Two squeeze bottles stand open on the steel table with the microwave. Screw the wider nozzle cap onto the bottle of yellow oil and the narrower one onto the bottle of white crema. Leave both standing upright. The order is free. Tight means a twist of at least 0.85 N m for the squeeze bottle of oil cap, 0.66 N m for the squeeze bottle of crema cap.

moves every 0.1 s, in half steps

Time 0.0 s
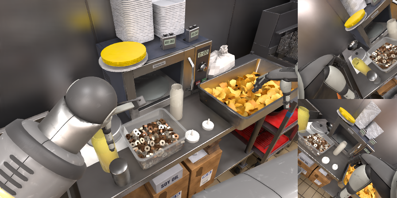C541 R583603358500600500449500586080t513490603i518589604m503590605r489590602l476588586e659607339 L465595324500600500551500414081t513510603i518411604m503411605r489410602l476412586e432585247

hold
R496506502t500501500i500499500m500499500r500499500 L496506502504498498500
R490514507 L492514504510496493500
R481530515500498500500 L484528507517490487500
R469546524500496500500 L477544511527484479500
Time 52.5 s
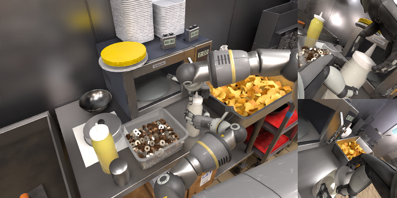C541 R539639403499600500575500567049t513508605i518569605m504570605r490564602l476565592e595580363 L540655401493529595600500507059t512493604i518421607m504422605r489424602l477423591e505653315

R500500500500554500500t502537490r500497500 L502498498500490500500t504463491i499513501
R500500500500522500500
R502500502500506500500 L502500500
hold
hold
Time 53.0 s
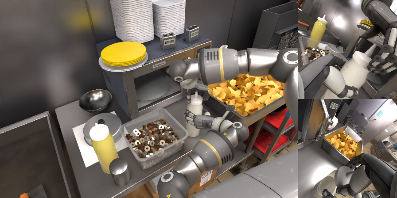C541 R539639404500600500589500546049t513508605i518569605m504570605r490564602l476565592e590580363 L540655401489529595599500512059t513493604i518421607m504422605r489424602l477423591e507652316

R500500500500508500500
R500500500500522500500
R500500500500534500500
R500500500500536500500
R500500500500536500500e478504499
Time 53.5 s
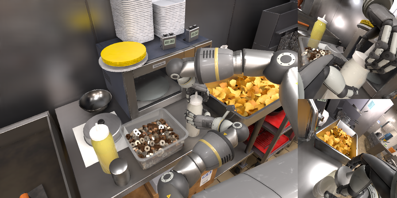C541 R539639404500600500596500526049t511508605i518569605m504570605r490564602l476565592e586582364 L540655401489529595599500511059t513493604i518421607m504422605r489424602l477423591e507652316

R500500500500536500500
R500500500500536500500
R502500500500538500500t509537490
R500500500500538500500
R500500498500538502500t514537490m499486497
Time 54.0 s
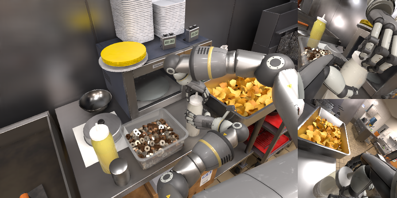C541 R539639404500600500600500494048t505509604i519568606m505571605r490566603l476565592e581584364 L540655401490529595599500510059t512493604i518421607m504422605r489424602l477423591e506652315

R500500498500538502500e486506501
R500500500500538502500t517537490
R498500500500532500500t518537489i496480495e484498495
R498500498498524500500
R500500498500518502500t517538489m498486497 Lt506466491i499515501m499516498r501508500
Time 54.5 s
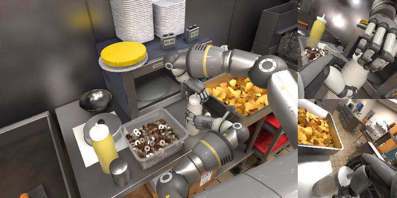C541 R539638404500600500594500467048t507508604i519568605m505571605r490565603l476565592e577585364 L540654400491529595600500510057t511490604i518421607m505422606r489425602l477423591e506652315

R500500498500516502500e496498498
R500500498500516502500
R498500498500518500500t519539488i497480496
R500502498498514500500t511539489m499489498 Li499516501r500497500
Rt498538490m500493498r499499500e498496498 Lt505473492i500517498m500514498r500504499l500502500
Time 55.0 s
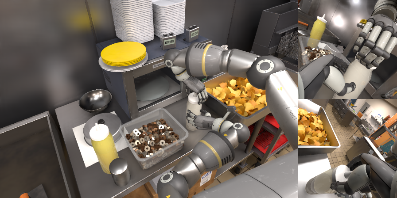C541 R538638404499600501590502456046t530508604i516568605m502564605r490561602l476565592e576585364 L541655400490529595599500510038t512480603i517426607m503432604r490431602l477423591e507652315

Rt489537491m501496499r499500500 Lt505482495i500514497m500509499r500504499l500505501
R504502496t486537491r500501500 Lt504488498i500508498m500505500r500503500l500506500
Rt485537491m501496499r500502500 L500500500500500500500t504492499i500501499m500501500r500500501
Rt486538491m501495498r500501500 Lt503497500i501496500m500498501r500499500
Rt487538490i501480496m501493498r500498500 Lt502499500i501497500
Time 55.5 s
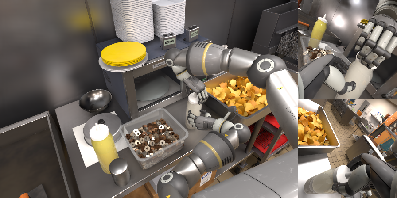C541 R539638404498600502589503455047t523508604i516569605m502567605r490562602l476565592e576584364 L541655399490530595599500511035t514480604i516429605m503435604r490433602l477430591e507653315

hold
hold
Rt493537490m502490497r500498499 Lt499495499i501499500
L500498500t499492499i501502500m501504500r500501500l500503500
Rr501496499
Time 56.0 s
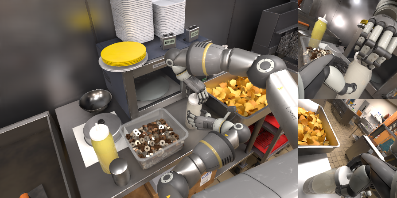C541 R539638404498600501589502455049t514508604i517569605m503569605r489563602l476565592e576584364 L541655399490530595599500511040t513483604i517426605m502433605r490433602l477431591e507653315

hold
L500500502
Lt501495499i500502500m501503499
Lt500498500i500501500m500501500
Lt500501500i500499500m500499500l500499500
